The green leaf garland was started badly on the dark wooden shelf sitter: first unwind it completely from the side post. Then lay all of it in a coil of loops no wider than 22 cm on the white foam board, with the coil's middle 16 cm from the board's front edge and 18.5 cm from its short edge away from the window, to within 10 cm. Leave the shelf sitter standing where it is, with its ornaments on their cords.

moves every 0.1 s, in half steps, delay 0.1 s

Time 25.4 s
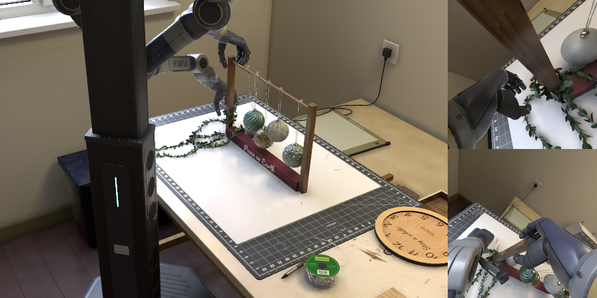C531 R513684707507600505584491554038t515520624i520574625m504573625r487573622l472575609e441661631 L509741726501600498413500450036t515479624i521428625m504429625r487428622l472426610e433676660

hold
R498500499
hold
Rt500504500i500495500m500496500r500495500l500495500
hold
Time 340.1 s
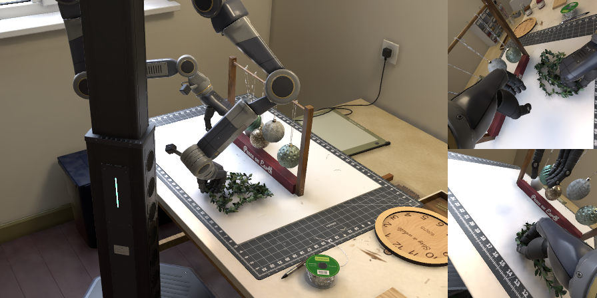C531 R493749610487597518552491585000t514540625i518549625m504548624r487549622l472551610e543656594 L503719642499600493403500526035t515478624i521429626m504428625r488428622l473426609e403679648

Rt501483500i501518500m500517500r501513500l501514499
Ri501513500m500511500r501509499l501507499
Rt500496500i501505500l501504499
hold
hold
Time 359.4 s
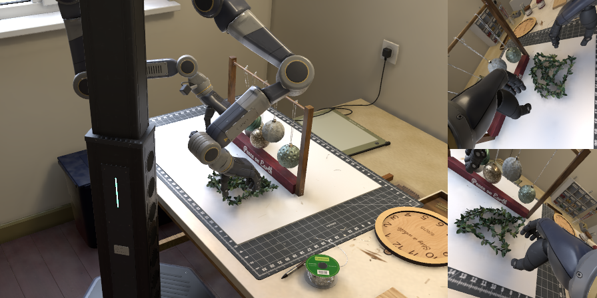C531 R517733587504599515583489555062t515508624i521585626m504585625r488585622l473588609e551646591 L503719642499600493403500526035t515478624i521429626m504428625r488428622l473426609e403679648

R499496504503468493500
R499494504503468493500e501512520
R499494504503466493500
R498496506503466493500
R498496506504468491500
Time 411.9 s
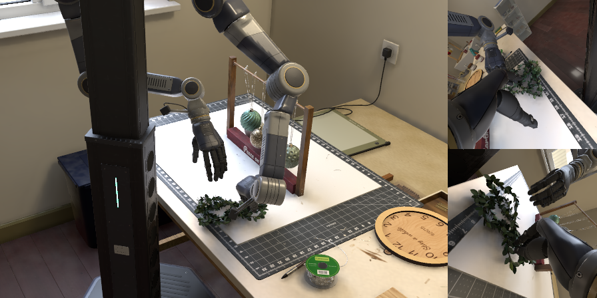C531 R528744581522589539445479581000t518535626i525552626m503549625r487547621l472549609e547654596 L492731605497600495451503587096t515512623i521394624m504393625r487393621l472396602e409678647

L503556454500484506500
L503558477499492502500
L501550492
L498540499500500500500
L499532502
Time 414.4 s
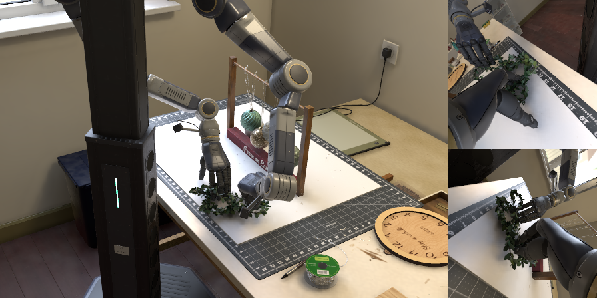C531 R529742582516589542434478572000t518535626i525552626m504549625r487547621l472549609e549653600 L496751614491600496461500592096t515512623i521394624m504393625r487393621l472396602e422674649

R500494504500484500500 L512498518500502500500
R500494504498482499500 L515498521500504500500
R500496504499482497500 L515500521500504500500
R502494505500482500500 L516500519500504500500
R501494503500482500500e502506522 L518500520
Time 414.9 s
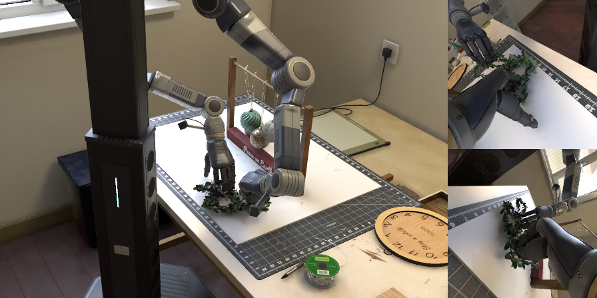C531 R529741583511589544424479562000t518535626i525552626m504549625r487547621l472549609e551653604 L500751618491599496464500593096t515512623i521394624m504393625r487393621l472396602e426672650

R499496502 L519500518500504500500
R497498501500496500500 L517498517500506500500
L517498517500506500500
L518500516500504500500
L519500516501504498500
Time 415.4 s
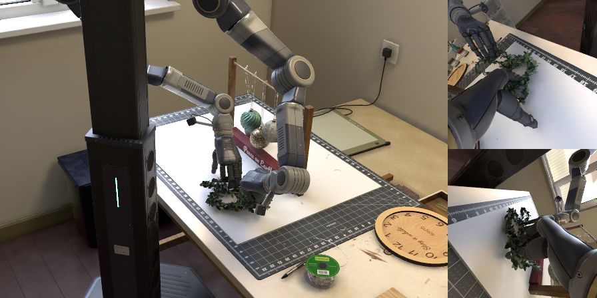C531 R529740583508589544420479556000t518535626i525552626m504549625r487547621l472549609e552654608 L505751624490599496468501595096t515512623i521394624m504393625r487393621l472396602e436667652

L518498516501506498500
L509498510
hold
hold
hold
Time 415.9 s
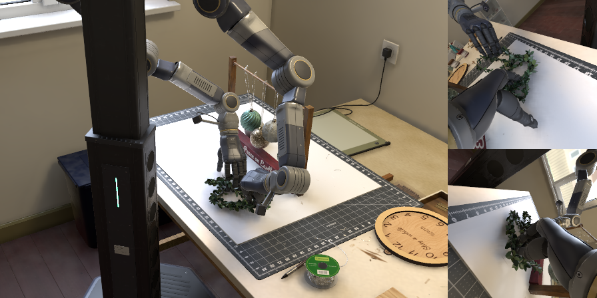C531 R529740583508589544420479556000t518535626i525552626m504549625r487547621l472549609e552654608 L509751626491600496471501596096t515512623i521394624m504393625r487393621l472396602e444661652

hold
hold
L496498499
hold
hold
hold
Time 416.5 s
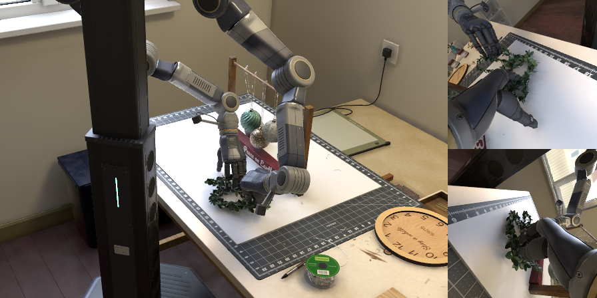C531 R529740583508589544420479556000t518535626i525552626m504549625r487547621l472549609e552654608 L508751626491600497471501596096t515512623i521394624m504393625r487393621l472396602e443662652

R493502497500494500500t501534485i494482492m501493496 L497498501
R485504494500488500500t501536484i494481492 L499498502500502500500
R481504493500486500500m501492496 L502498501
R481502493500488500500 L504498501500502500500
R481502493500488500500 L502500501
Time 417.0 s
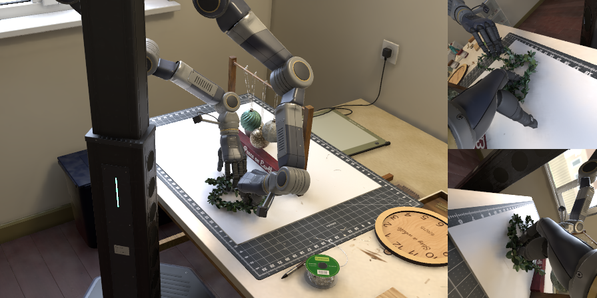C531 R526741582504589545416479550000t517536626i522552626m503549625r487547621l472549609e551655608 L509750626491600497472501596096t515512623i521394624m504393625r487393621l472396602e444660652

R481504493500486500500i497480491 L502498501
R483504493500486500500 L501498503500502500500
R483504493500488500500
R489502496500492500500
L497498501
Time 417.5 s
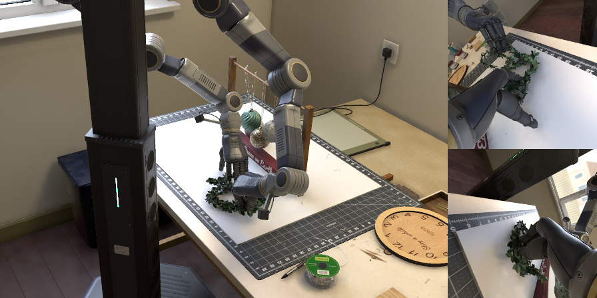C531 R522742580498589545411479539000t516536626i521553626m503549625r487547621l472549609e550656610 L510750627491599497473501596096t515512623i521394624m504393625r487393621l472396602e449656652

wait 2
L498498499r500500501
hold
R497498501500502500500 L497498497
R501500503500512500500 L491498486502494501500r500501500
R507502503499524497500 L482496474502490501500
R507502503499530497500e498496473 L478490470500490500500
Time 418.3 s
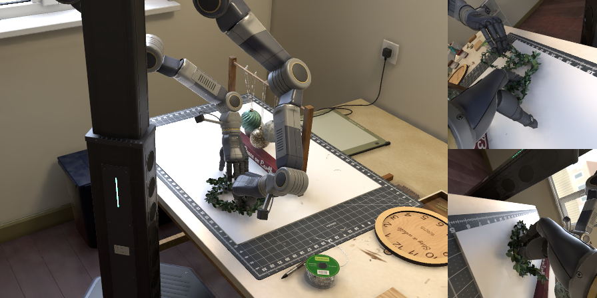C531 R522742580500589545412479542000t516536626i521553626m503549625r487547621l472549609e550656609 L510750626490599497471500596096t515512623i521394624m504393625r487393622l472396602e446659652

R507502503500530500500e495498474 L482480474499490497500
R509502504500530500500e495496474 L489464485
R511502504499530497500 L495448496500498500500
R509504506499528497500 L499442502500496500500
R507504505501526498500 L495444507500490500500
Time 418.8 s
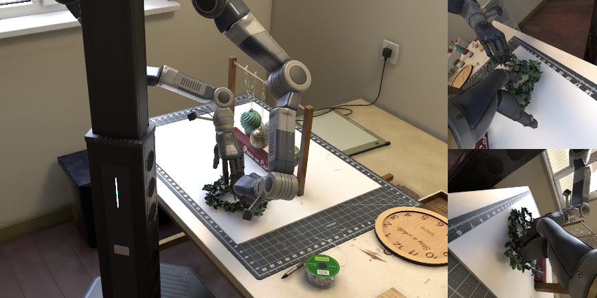C531 R525743581512590543426480564000t516536626i521553626m503549625r487547621l472549609e549655602 L506744620492600497465500594096t515512623i521394624m504393625r487394622l472396602e432669651

R504500501500516500500 L488450515500480500500
L481456521500472500500
L480464524501468498500
L482470523501466498500
L482472523501466498500
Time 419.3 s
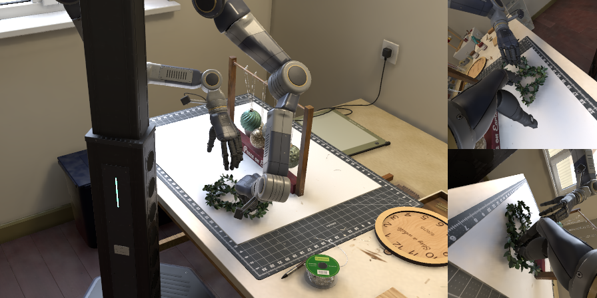C531 R527743582519590540436480574000t516536626i521553626m503549625r487547621l472549609e549654599 L503729625493600495446500584096t515512623i521394624m504393625r487394622l472396602e419675652

L482472523503468499500
L482474523503468499500
L484476519501472498500
L489486513500484500500
L496496505
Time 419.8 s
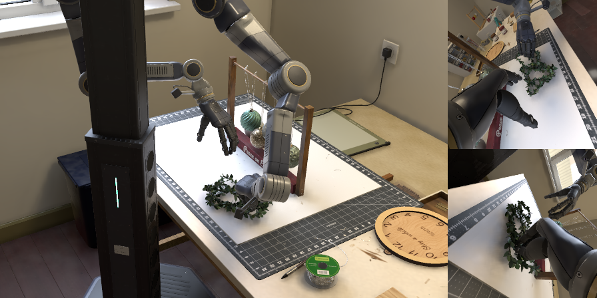C531 R527744582519590540436480574000t516536626i521553626m503549625r487547621l472549609e549654599 L499723630496600495425500566096t515512623i521394624m504393625r487394622l472396602e406678649

L500500500500500500500
hold
Rm502493497l500501500
Rt502524490i499488495m501499498r500506501l499505501
Rt500504497i500504499m501511501r500511501l499515501
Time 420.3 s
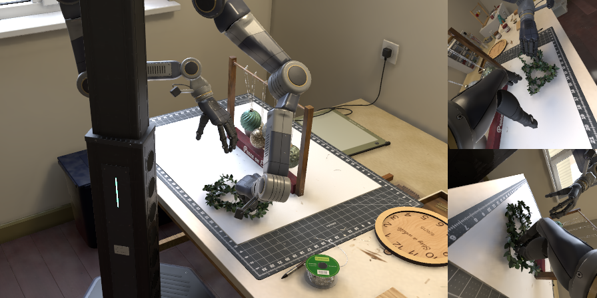C531 R527744582519590540436480574000t516536626i521553626m503549625r487547621l472549609e549654599 L499722631496600494422501562096t515512623i521394624m504393625r487394622l472396602e406678649

Rt499489499i500513500m501515501r499520500l500522501
Rt499486499i500516499m501515500r500515500l501517500
Rt500485500i499514498m501516500r501508499l501508499
Rt500493500i500506499m500508500r501506500l501503499
Rt500499500i500501500m500503501
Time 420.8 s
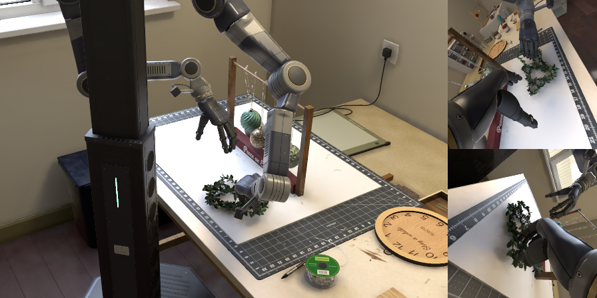C531 R527744582519590540436480574027t515526624i521569626m504567625r487566622l472570610e549654599 L499722631496600494422501562096t515512623i521394624m504393625r487394622l472396602e406678649

hold
hold
Ri500499500
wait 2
R497476501
R498452499
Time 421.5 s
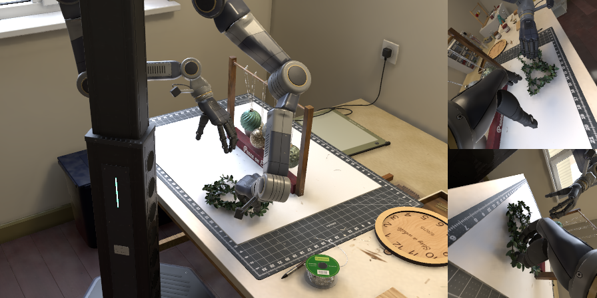C531 R527744582519590540436480574030t515524624i521569625m504570626r488570622l472572609e549654599 L499722631496600494422501562096t515512623i521394624m504393625r487394622l472396602e406678649

R501442496497504503500e527480519
R504446489494510509500e522482515
R507458481490516513500
R510470474489520517500
R514478471487522521500
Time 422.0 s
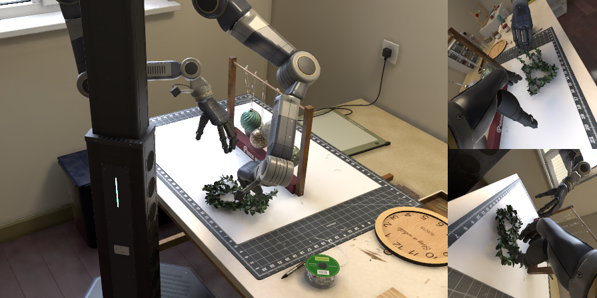C531 R528731580517592536441480578030t515524624i521569625m504570626r488570622l472572609e555649603 L499722631496600494422501562096t515512623i521394624m504393625r487394622l472396602e406679649

R514482471486522520500
R514484471486522520500
R512486470486522520500
R514486471486520520500
R512486475487518516500
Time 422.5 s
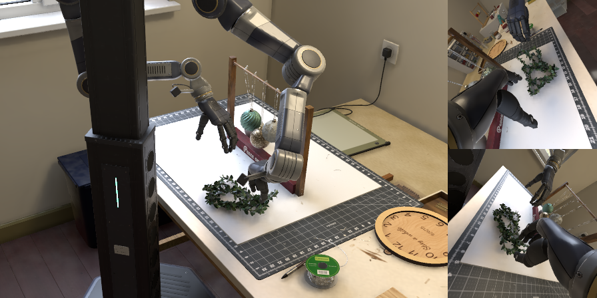C531 R532726570503598519465483592030t515524624i521569625m504570626r488570622l472572609e557643600 L499722631496600494422501562096t515512623i521394624m504393625r487394622l472396602e406679649

R506492485492512510500
hold
hold
R499498502
R500502500502498501500 L497504503500502500500
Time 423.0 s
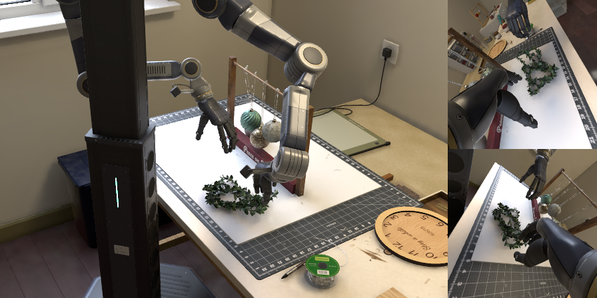C531 R533724567496599513475486596030t515524624i521569625m504570626r488570622l472572609e558642599 L499722631496600494422501562096t515512623i521394624m504393625r487394622l472396602e406679649

R508518490504486501500 L492524516500512500500
R518536481506474502500e477524482 L488544532500524500500
R521546480507468503500e467528474 L485558539499530502500
R520552482507470503500e459526462 L484562541499532502500
R513554488504478500500 L486560535500526500500
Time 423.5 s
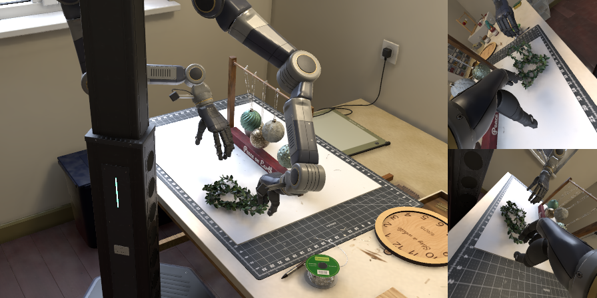C531 R537732563491598517457480588030t515524624i521569625m504570626r488570622l472572609e553646595 L496732638494600495435500576096t515512623i521394624m504393625r487394622l472396602e408678651

R506554496503488499500 L490558524500518500500
R500552500 L493556512500510500500
R497550503 L499550504500504500500
R494540509 L502540494
R492526516 L508526490
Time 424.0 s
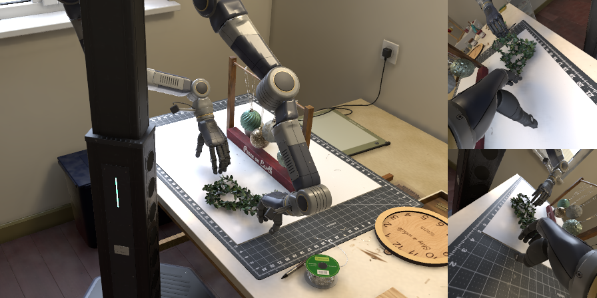C531 R538747563489598518451478584030t515524624i521569625m504570626r488570622l472572609e539652583 L495748643493600495445500583096t515512623i521394624m504393625r487394622l472396602e414676654

R492514520 L511514487
R490504524 L515504484
R487498527 L513500484
R485498526 L513498484
R486498525 L513498484
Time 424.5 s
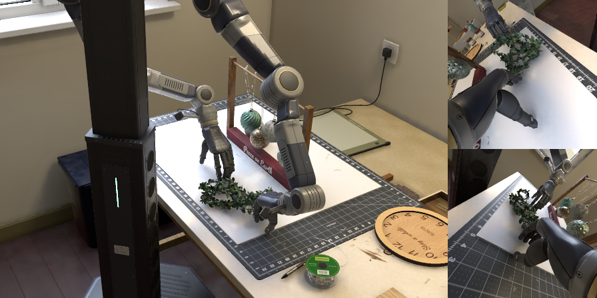C531 R536750569489598518450479584030t515524624i521569625m504570625r488570622l472572609e542654589 L498750639493600495444500583096t515512623i521394624m504393625r487394622l472396602e418675654

R487498523 L511498483
R492498514e506506522 L508498490
R496498505
L498500499
hold
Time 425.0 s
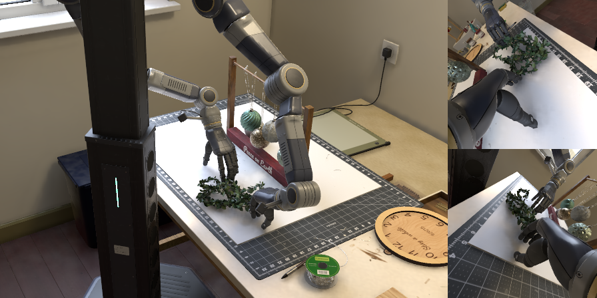C531 R534750573489598518450479584030t515524624i521569625m504570625r488570622l472572609e546655596 L501750636493600495444500583096t515512623i521394624m504393625r487394622l472396602e421674654

hold
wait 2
R499500508 L503498499
R499500514 L508498497
R498498516 L510500497
R499498514 L510500497
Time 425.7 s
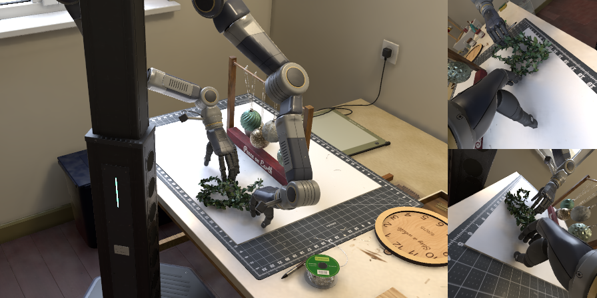C531 R534750574489598518450479584030t515524624i521569625m504570625r488570622l472572609e547655598 L502750636493600495444500583096t515512623i521394624m504394625r487394622l472396602e422674654

R498500510
R499500502 L499498502
R504498489 L487498512
R510496476 L478498523
R512496470 L476498529
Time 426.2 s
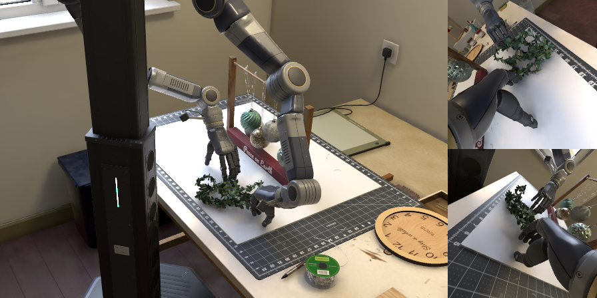C531 R535750574489598518450479584030t515524624i521569625m504569625r488570622l472572609e547655599 L502750637493600495444500583096t515512623i521394624m504394625r487394622l472396602e423674654

R512494470 L476494529
R511488472 L478484523500498500500
R508478475498506499500 L480472518501492498500
R501456481496514499500 L488446502501480498500
R495434490494522498500e547472529 L497422486501472498500
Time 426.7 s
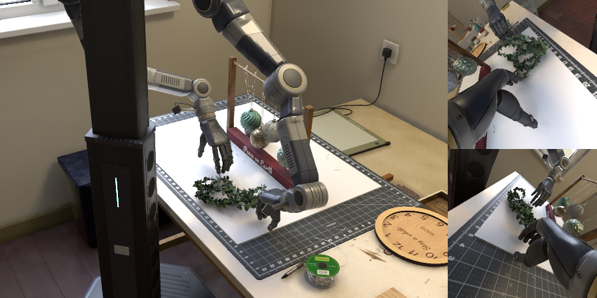C531 R538746567490598518453480586030t515524624i521569625m504569625r488570622l472572609e544652590 L496745643494600495440501580096t515512623i521394624m504394625r487394622l472396602e415676654

R491430501494528498500e546470531 L503414477502468501500
R487438506496532499500e533472520 L507420472500468500500
R486448507496534499500e524476510 L508430473500470500500
R484456507496532499500 L507446477500476500500
R486460509498530499500 L503470486500486500500
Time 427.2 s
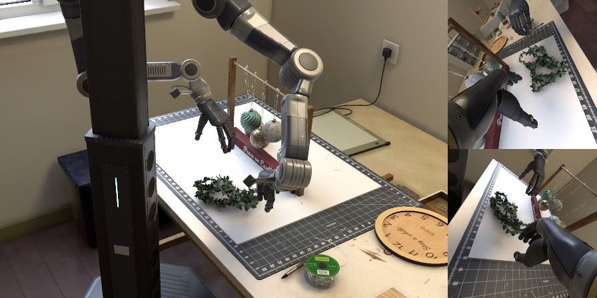C531 R536729567497599515480485597030t515524624i521569625m504569625r488570622l472572609e555644596 L498724637496600495420500560096t515512623i521394624m504394625r487394622l472396602e405679650

R487464510498528499500 L500490494
R491480505500516500500
L499500502
R497498501
R497498501500500500500
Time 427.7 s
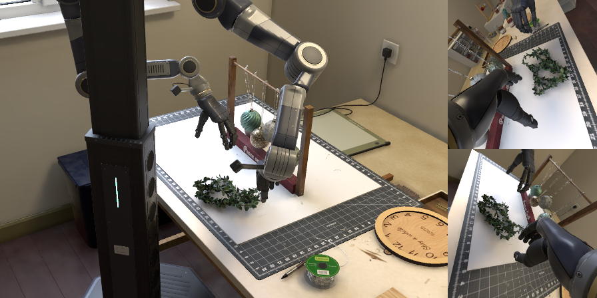C531 R534723568499599515495485599030t515524624i521569625m504569625r488570622l472572609e558640596 L499722636497600495418500557096t515512623i521394624m504394625r487394622l472396602e404679649

hold
R498500499
Lt516491502i501493497m500497500r500499500
Lt547461497i502482491m500486498r499492497l499498499
Lt560431480i504468479m500471491r498485494l496494496
Lt539411460i504471478m500462482r496471483l492488490
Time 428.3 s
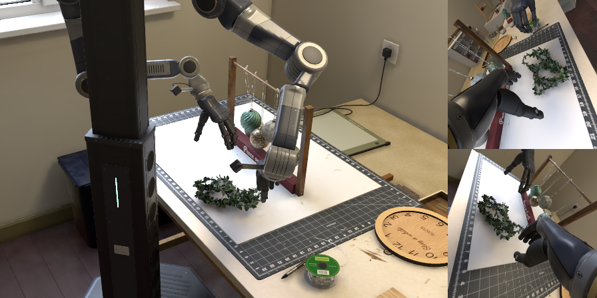C531 R534723568499599514495486599030t515524624i521569625m504569625r488570622l472572609e558640596 L499722636497600495418500557094t547493624i522383619m504385624r487389621l472395602e404679649

Lt497417454m501469480r496469478l490486487
Lt478447468m501485489l492487486
Li501496495m500492493
Lt490493497
L497502497498502499500t496498500
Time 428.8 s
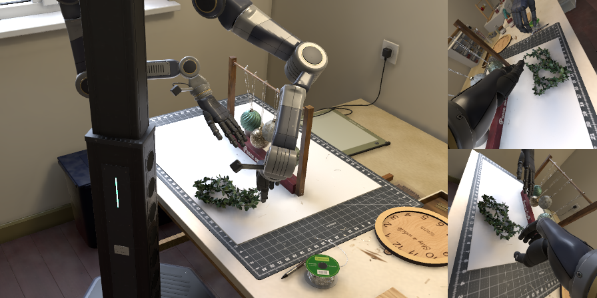C531 R534723568499599514495486599030t515524624i521569625m504569625r488570622l472572609e558640596 L499722636497600495418500557029t558398575i526360602m504348604r483355598l462380589e404679649

L487512480499514497500i501497496m500499499
L476522463498526493500t499499499m500499498
L471528454498532493500
L470530451498532493500m500499498
L470530450497532492500m500499498
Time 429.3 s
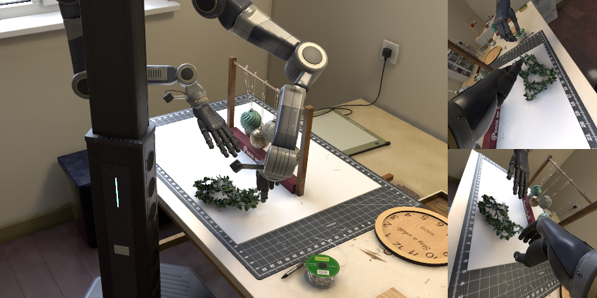C531 R534723568499599514495486599030t515524624i521569625m504569625r488570622l472572609e558640596 L494727628500600494431504572027t556396574i526360601m504348604r483355598l461380589e402679649

L470530450497534492500
L472532452498534493500
L475536456498530493500
L479540466498524495500
L485544479499516497500
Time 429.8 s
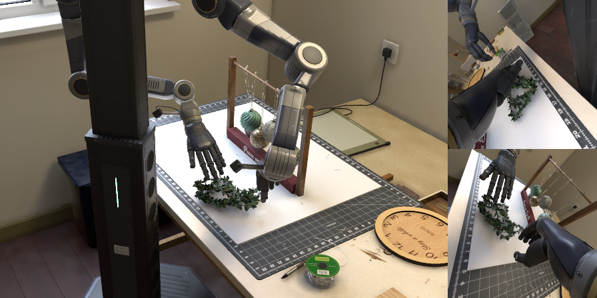C531 R534723568499599514495486599030t515524624i521569625m504569625r488570622l472572609e558640596 L487735615504600492454509588027t556396574i527360601m504349605r483355598l461380589e400679648

L495546491499506497500
L500546500
L503536510498500499500
L506524517496500499500
L511516521
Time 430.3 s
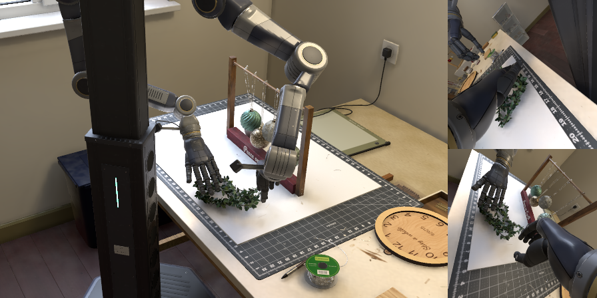C531 R534723568499599514495485599030t515524624i521569625m504569625r488570622l472572609e558640596 L486747613505599490461511591027t556396574i527360601m504349605r483355598l461380589e403679649

L510512523496500499500e516498498
L510512523494500498500e519496497
L511514521494500498500
L510518519495500496500
L507518514493500495500
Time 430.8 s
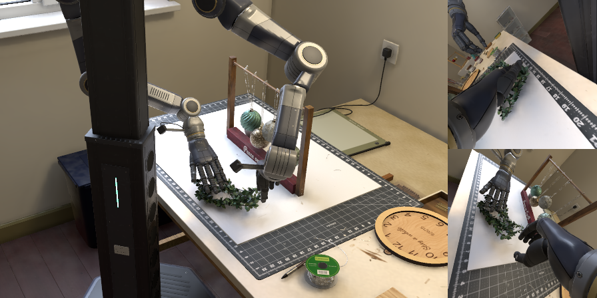C531 R534723568499599514495485599030t515524624i521569625m504569625r488570622l472572609e558640596 L490752619507599485461516590027t556396574i527360601m504349605r483355597l461380589e408678649

L505520510493500497500
L503520508493500497500
L503522508491500496500
L503522508491500496500
L504522506493500497500
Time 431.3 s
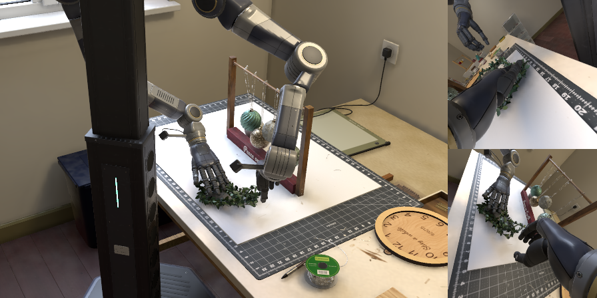C531 R534723568499599514495485599030t515524624i521569625m504569625r488570622l472572609e558640596 L492757622510597478462524589027t556396574i527360601m504349605r483355597l461380589e414677651

L502520505493500495500
L501510503r499500500
hold
hold
hold
L498484499
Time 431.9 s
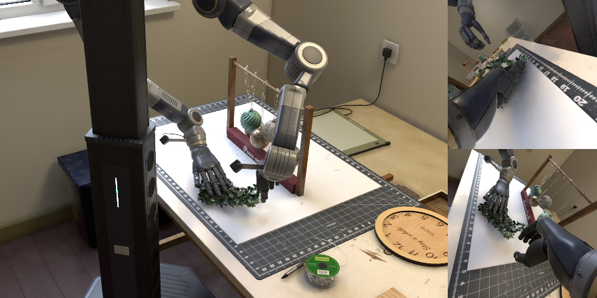C531 R534723568499599514495486599030t515524624i521569625m504569625r488570622l472572609e558640596 L493761623513596473462529588027t556396574i527360601m504349605r482355597l461380589e419675652

L497470501
L497464501
L497462501502498501500
L496452500505496504500
L496438505509492506500
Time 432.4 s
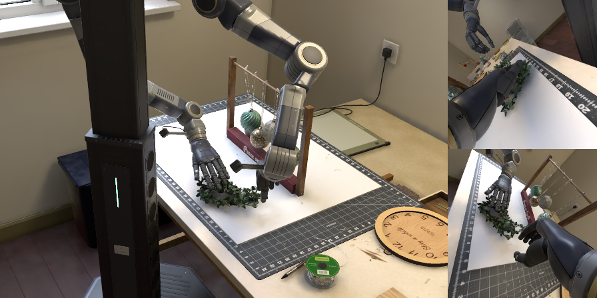C531 R534723568499599514495486599030t515524624i521569625m504569625r488570622l472572609e558640596 L493753623512596474462529588027t556396574i527360601m504349605r482355597l461380589e413677651

L498426510513484510500
L500422515516476513500
L506430522512470513500
L511442526507468514500
L513450527507466514500
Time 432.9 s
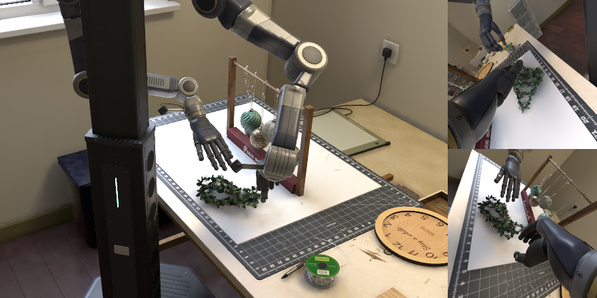C531 R534723568499599515495485599030t515524624i521569625m504569625r488570622l472572609e558640596 L493735627506599487445514582027t556396574i527360601m504349605r482355597l461380589e402679649

L513456527507466514500
L512458524506468513500
L511460521505470510500
L506476513504482506500
hold
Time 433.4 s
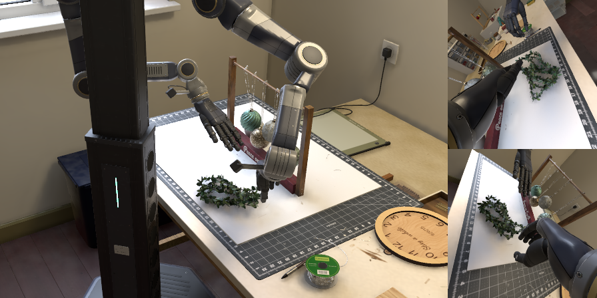C531 R534723568499599514495485599030t515524624i521569625m504569625r488570622l472572609e558640596 L496722634497600494421502561027t556396574i527360601m504349605r482355597l461380589e403679649

hold
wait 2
Lt503502501i500498498l499498498
Lt519519512i498506506m500504503r501502503
Lt521548530i496519515m500518513r502511511l501500501
Lt500576544i495529520m500534517r504518515l505507507
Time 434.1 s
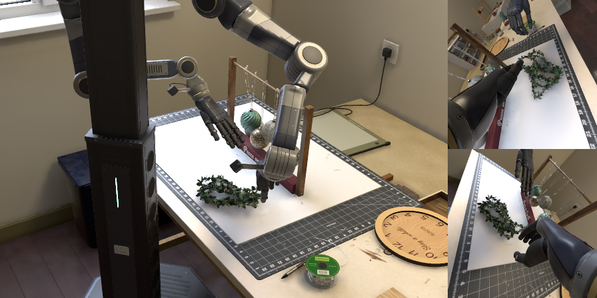C531 R534723568499599514495486599030t515524624i521569625m504569625r488570622l472572609e558640596 L496722634496600495420500559029t561399576i526360602m504350607r482355598l461379587e403679649

Lt457591540i496528517m500537514r504530519l509514513
Lt446573522m500523506r504526514l509511510
Lt457543506m500512502r502520509
Lt480520497l503505504
Lt489508498l502504503
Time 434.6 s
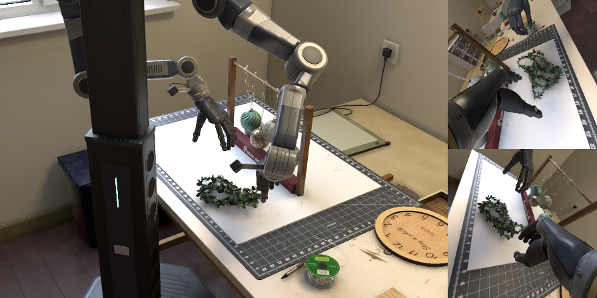C531 R534723568499599514495486599030t515524624i521569625m504569625r488570622l472572609e558640596 L496722634496600495420500559096t526504625i521394624m504391625r487389621l470391599e403679649

Lr500501500
hold
hold
R496516500502486501500 L485520516500510500500
R496532500506472502500 L470542531497520501500
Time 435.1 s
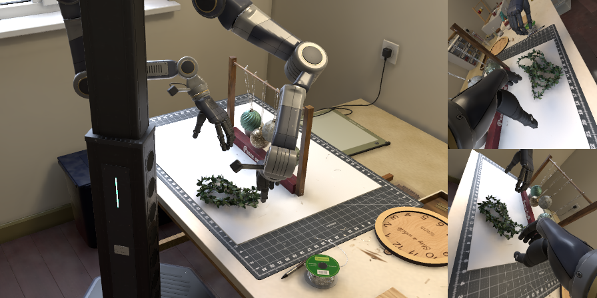C531 R534723568499599514495486599030t515524624i521569625m504569625r488570622l472572609e558640596 L496722634496600495420500559096t516512623i521394624m504393625r488393622l472395602e403679649

R495538502506466502500e483532506 L462556541497526501500
R493540502506466500500e481532505 L460562542499528502500
R493546502506472500500e475530497 L466560536500524500500
R493552502504478501500 L474554526500518500500
R495556502502488501500 L486550514500510500500
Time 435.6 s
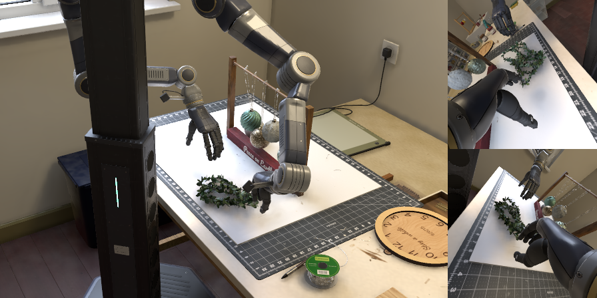C531 R532734569493598519468480592030t515524624i521569625m504569625r488570622l472572609e553648597 L487736644494600494435501576096t516512623i521394624m504393625r488393622l472395602e403679650

R497554503500496500500 L493550506500504500500
R497550503 L497546501500502500500
R494544504 L500538496
R489526511 L506522485
R484506518 L511508477
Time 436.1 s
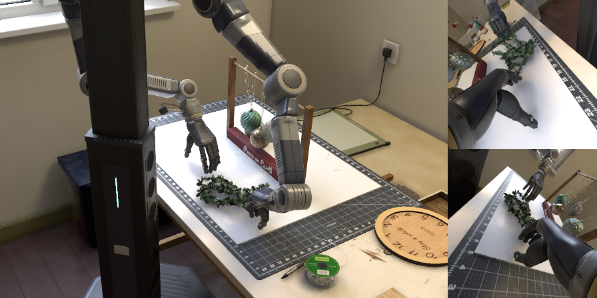C531 R531749570491598520462478590030t515524624i521569625m504569625r488570622l472572609e544654591 L486750646494600494439501579096t516512623i521394624m504393625r488393622l472395602e406678651

R485498522 L514500475
R487498523 L518498477
R491498522e508508529 L520498478
R494498521 L519498479
R496500522 L520498487
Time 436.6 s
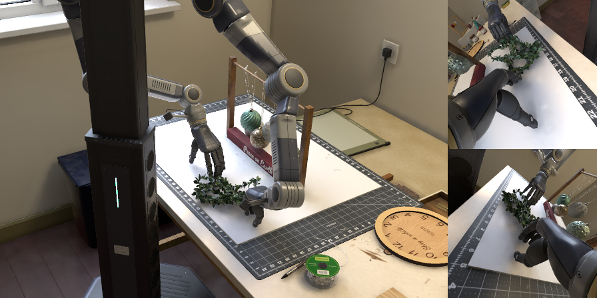C531 R528750576491598519463479590030t515524624i521569625m504569625r488570622l472572609e546655598 L491751639494600495439500579096t516512623i521394624m504394626r488393622l472395602e409678651

R498500521 L521498491
R503498519 L520500493
R506498517 L521500495
R509500516 L522498500
R510500517 L523498503
